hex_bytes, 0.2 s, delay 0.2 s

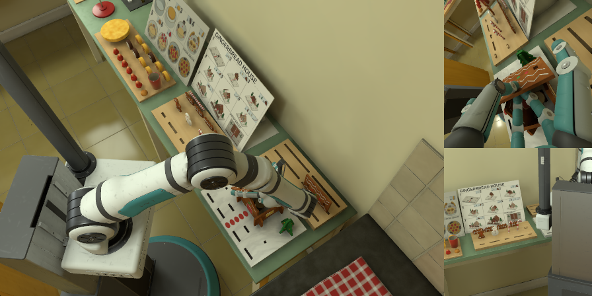R 52 1219 557, -46 69 56, 38 72 -58, 4, tips 0 -10 146, 89 -29 145, 5 8 147, -7 8 147, -89 -29 145. Base. Camera 1370, -5 86 50, 100 6 0

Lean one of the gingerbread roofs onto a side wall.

80981C7FB800800800FFF8008008008008008008008008007FE80E809800800800800800800
